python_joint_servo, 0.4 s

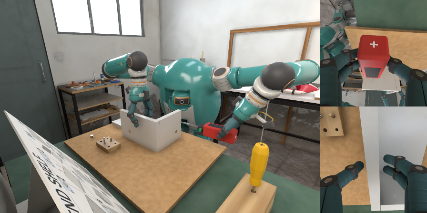R joints 122 33 -69 78 97 -100 -98, 519 29 119, 0 -1 -100, -99 16 0, 35, tips 0 -27 146, 12 26 147, -12 25 147. L joints 82 99 -50 97 -48 86 12, 455 334 116, -9 -51 -86, 99 -16 0, 35, tips 0 25 144, 12 -27 146, -12 -27 146. Torso joints 391. Base. Camera 1002 434 391, -80 -51 -32, -54 84 -3
right.servo_j([2.127, 0.577, -1.198, 1.359, 1.697, -1.740, -1.712])
right.gripper.move(0.035)
right.move_thumb(0.000, -0.027, 0.146)
right.move_index(0.012, 0.026, 0.147)
right.move_middle(-0.012, 0.025, 0.147)
left.servo_j([1.429, 1.731, -0.864, 1.690, -0.844, 1.504, 0.213])
left.gripper.move(0.035)
left.move_thumb(0.000, 0.025, 0.144)
left.move_index(0.012, -0.027, 0.146)
left.move_middle(-0.012, -0.027, 0.146)
torso.move(0.391)
base.move(0.000, 0.000, 0.000)

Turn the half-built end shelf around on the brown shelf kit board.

right.gripper.move(0.008)
right.move_thumb(0.000, -0.013, 0.145)
right.move_index(0.012, 0.014, 0.146)
right.move_middle(-0.012, 0.014, 0.146)
left.servo_j([1.430, 1.731, -0.864, 1.688, -0.841, 1.506, 0.212])
left.gripper.move(0.021)
left.move_thumb(0.000, -0.005, 0.131)
left.move_index(0.012, -0.001, 0.137)
left.move_middle(-0.012, 0.000, 0.136)
